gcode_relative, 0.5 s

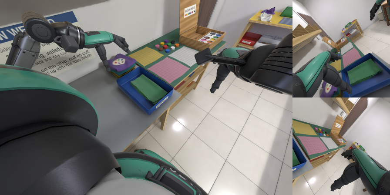R 458 -17 286, 31 5 -95, 93 18 32, 96, tips 15 -12 123, 21 105 124, 4 106 126, -13 106 121, -27 102 103. L 357 343 303, 30 -9 -95, -92 25 -32, 96, tips 15 12 123, 21 -101 126, 4 -107 126, -13 -107 121, -28 -104 102. Base. Head 32 49. Camera 110 40 528, 48 35 -80, 52 -85 -5

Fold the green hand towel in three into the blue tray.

T1 G91 G1 X0.2 Y-1.4 Z-0.2
T2 G91 G1 X-0.3 Y-0.2 Z0.3
